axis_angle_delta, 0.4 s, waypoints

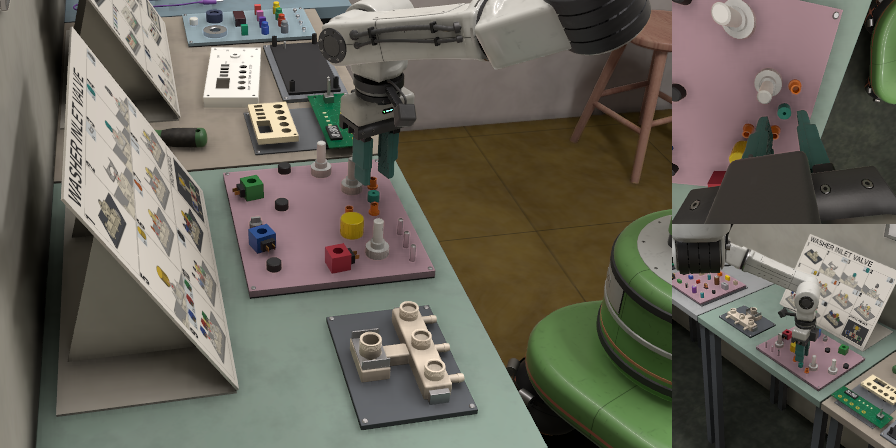R 678 -162 50, 0 0 -100, -100 8 0, 30. Base. Camera 1449 757 744, -51 -66 -55, -80 60 2

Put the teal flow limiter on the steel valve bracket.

position: 0.0 0.0 -2.5
base: 0.0 0.0 0.0
